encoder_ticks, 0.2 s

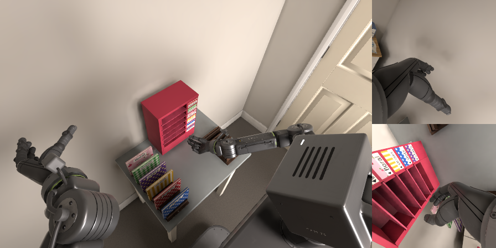R joints 26 57 -65 112 -12 -32 -112, 525 -178 232, 89 42 14, 15 0 -99, 29, tips 13 18 105, 20 61 106, 5 60 105, -8 33 55, -18 32 50. L joints -35 105 75 131 57 -74 161, 491 272 731, 86 -50 -12, -47 -86 21, 81, tips 13 10 103, 18 -89 104, 3 -89 105, -11 -90 102, -24 -88 86. Torso joints 853. Base. Camera 153 225 1076, 43 -42 -80, -66 -75 4
2349,2693,1308,3327,1917,1689,769,29,13,18,105,20,61,106,5,60,105,-8,33,55,-18,32,50,1653,3248,2904,3537,2701,1208,3880,81,13,10,103,18,-89,104,3,-89,105,-11,-90,102,-24,-88,86,853,0,0,2048

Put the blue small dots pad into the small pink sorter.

2346,2696,1311,3324,1915,1696,773,29,13,19,104,20,61,105,5,60,105,-8,33,55,-18,32,50,1653,3256,2905,3538,2701,1204,3886,81,13,10,103,18,-89,104,3,-89,105,-11,-90,102,-24,-88,86,853,0,-13,2048
